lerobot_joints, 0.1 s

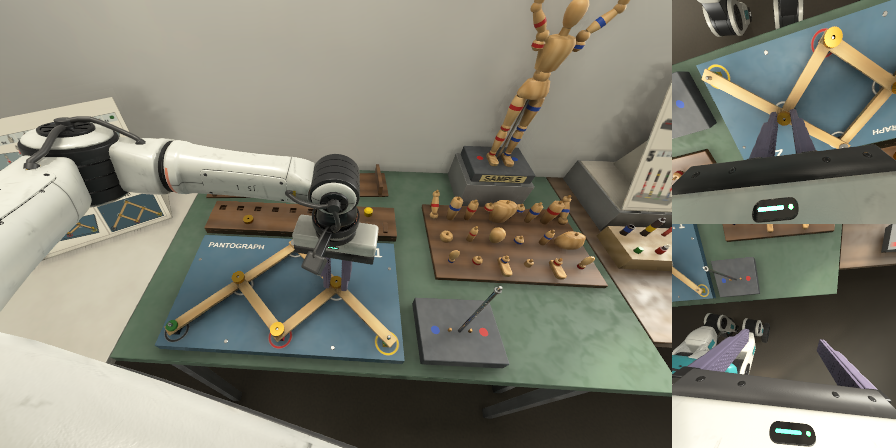R joints 101 84 -70 132 -67 112 -128, 280 -342 300, 0 0 -100, 0 -100 0, 128. L joints 76 31 -93 106 -104 84 -98, 408 97 62, 1 0 -100, -9 100 0, 24. Torso joints 339. Base. Head 16 50. Camera 144 21 564, 62 18 -76, 28 -96 0
{"right_j1.pos": 101.0, "right_j2.pos": 84.5, "right_j3.pos": -69.7, "right_j4.pos": 131.9, "right_j5.pos": -67.2, "right_j6.pos": 112.0, "right_j7.pos": -127.9, "right_grip.pos": 100, "left_j1.pos": 76.3, "left_j2.pos": 30.8, "left_j3.pos": -92.8, "left_j4.pos": 106.4, "left_j5.pos": -104.5, "left_j6.pos": 83.8, "left_j7.pos": -98.1, "left_grip.pos": 18, "t1.pos": 338.7, "forward.pos": 0.0, "left.pos": 0.0, "turn_left.pos": 0.0, "pan.pos": 16.1, "tilt.pos": 49.8}

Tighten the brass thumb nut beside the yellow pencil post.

{"right_j1.pos": 101.0, "right_j2.pos": 84.5, "right_j3.pos": -69.7, "right_j4.pos": 131.9, "right_j5.pos": -67.2, "right_j6.pos": 112.0, "right_j7.pos": -127.9, "right_grip.pos": 100, "left_j1.pos": 78.0, "left_j2.pos": 30.6, "left_j3.pos": -94.8, "left_j4.pos": 106.2, "left_j5.pos": -103.3, "left_j6.pos": 82.7, "left_j7.pos": -125.0, "left_grip.pos": 0, "t1.pos": 338.7, "forward.pos": 0.2, "left.pos": 0.0, "turn_left.pos": 0.0, "pan.pos": 16.1, "tilt.pos": 49.7}
